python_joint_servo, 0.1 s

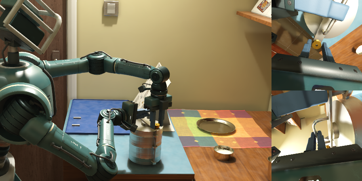R joints 50 5 -73 96 -26 -58 -17, 550 132 214, 91 40 -7, -7 -2 -100, 7. L joints 96 10 -94 59 96 -90 -18, 570 50 194, 1 0 -100, 92 39 1, 33. Torso joints 375. Base. Camera 91 -1306 797, 26 92 -31, 97 -26 5
right.servo_j([0.872, 0.092, -1.279, 1.669, -0.455, -1.016, -0.303])
right.gripper.move(0.007)
left.servo_j([1.673, 0.175, -1.647, 1.036, 1.681, -1.571, -0.313])
left.gripper.move(0.033)
torso.move(0.375)
base.move(0.000, 0.000, 0.000)

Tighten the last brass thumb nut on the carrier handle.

right.servo_j([0.873, 0.092, -1.280, 1.669, -0.454, -1.015, -0.304])
right.gripper.move(0.000)
left.servo_j([1.682, 0.171, -1.665, 1.031, 1.699, -1.565, 0.217])
